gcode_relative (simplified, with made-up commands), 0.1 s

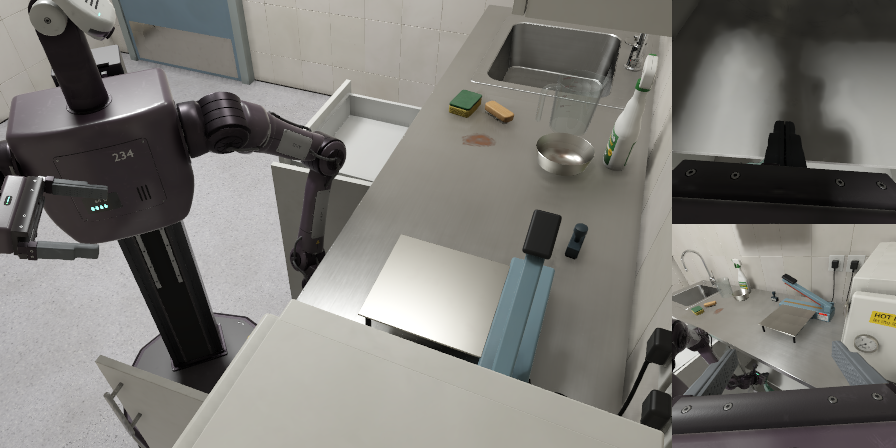R 372 -3 1273, 13 93 -33, 99 -16 -5, 110. L 248 485 572, 53 54 -65, 71 -71 0, 0. Camera 1027 155 1788, -69 22 -69, 34 94 -4

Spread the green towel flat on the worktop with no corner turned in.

T2 G91 G1 X-10.5 Y-12.4 Z14.9 A0.0 B0.0 C0.0 S0.1
